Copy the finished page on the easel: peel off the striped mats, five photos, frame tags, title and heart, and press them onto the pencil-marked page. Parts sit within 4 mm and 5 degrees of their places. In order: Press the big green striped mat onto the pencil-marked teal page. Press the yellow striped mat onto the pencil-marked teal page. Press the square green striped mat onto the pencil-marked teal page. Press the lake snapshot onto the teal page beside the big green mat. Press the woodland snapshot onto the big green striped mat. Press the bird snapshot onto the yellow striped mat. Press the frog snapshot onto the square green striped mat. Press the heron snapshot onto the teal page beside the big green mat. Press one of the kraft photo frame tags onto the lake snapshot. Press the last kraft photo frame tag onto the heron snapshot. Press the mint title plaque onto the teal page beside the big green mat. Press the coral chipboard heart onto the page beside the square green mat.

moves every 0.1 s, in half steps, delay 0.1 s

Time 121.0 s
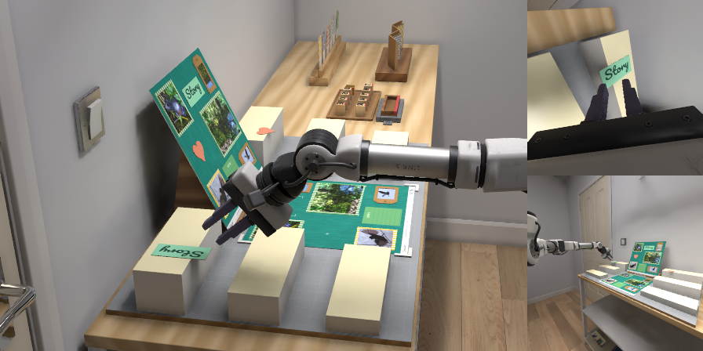C524 R468653535426565516437424514024e602619516

R490534501504500519500
R486548502505500520500
R480544505505502517500
R476534506502502511500
R474520505
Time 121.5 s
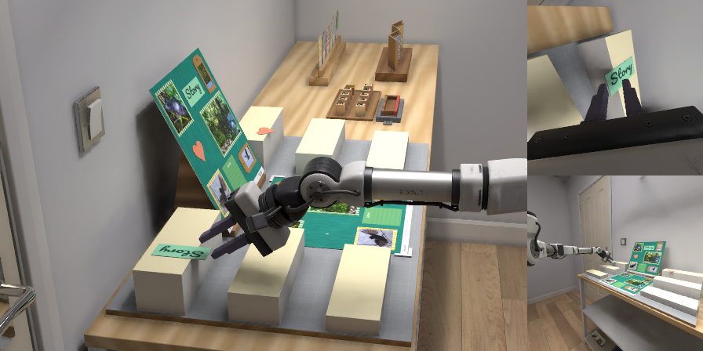C524 R464662536418554519447416512024e602629516

R480498505
R489482502
R493464501
R493450501
R491452503
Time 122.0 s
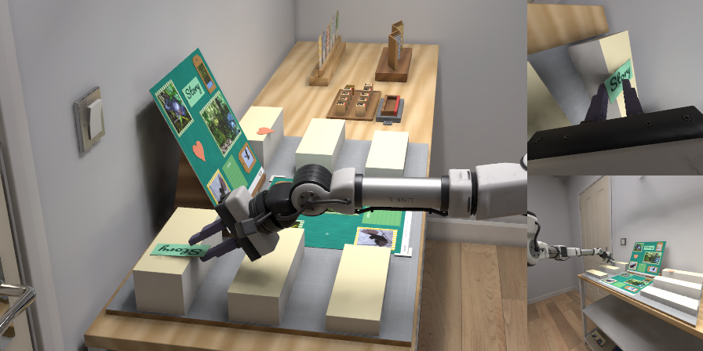C524 R460659537417553519448415512024e600627519

R489458502
R490472501
hold
hold
R500500500500500500476
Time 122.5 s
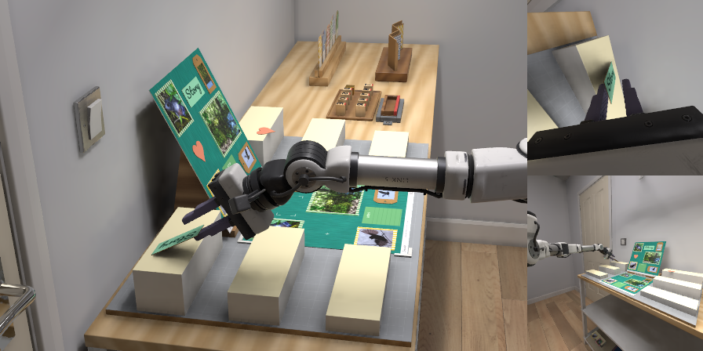C524 R459651537417553519448415512024e598624521

hold
hold
hold
hold
hold
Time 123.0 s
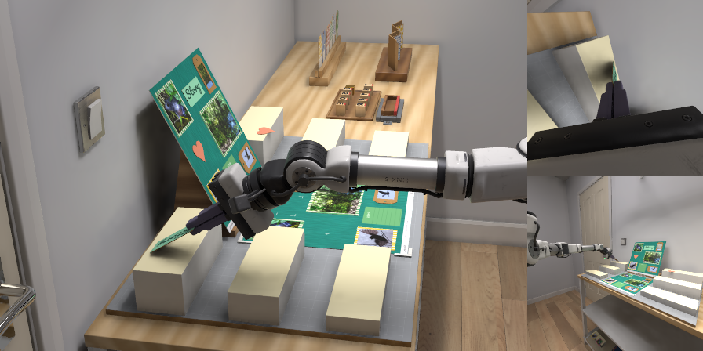C524 R459651537417553519448415512000e598624521

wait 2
R512488519500508497500
R525476539497520494500
R538466558496530493500
R543468567496534490500
R547478571496536490500
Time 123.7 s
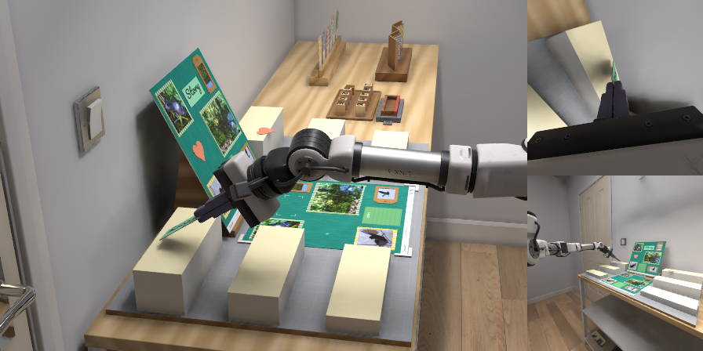C524 R464647545423557529448418522000e600622519

R547488571495538488500
R547498571495538488500
R544504574493538490500
R544508571495536491500
R546510570493536493500
